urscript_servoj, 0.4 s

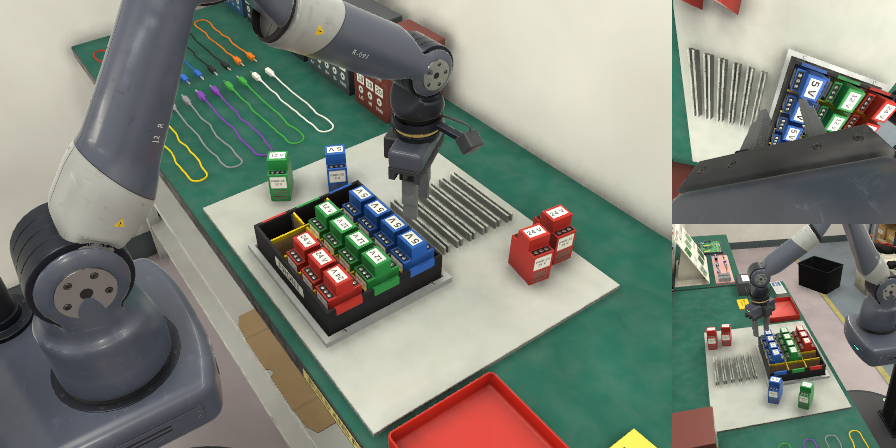R joints -1 40 84 0 57 55, 535 8 130, 0 0 -100, -81 -59 0, 43. Torso joints 511. Base. Camera 81 -622 756, 34 68 -65, 86 -50 -7
servoj([-0.0163, 0.6982, 1.4581, -0.0021, 0.9875, 0.9599])
rq_move(154)
set_torso([0.511])
set_base([0.000, 0.000, 0.0000])

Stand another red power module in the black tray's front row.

servoj([0.1204, 0.8846, 1.1136, -0.0024, 1.1454, 0.3374])
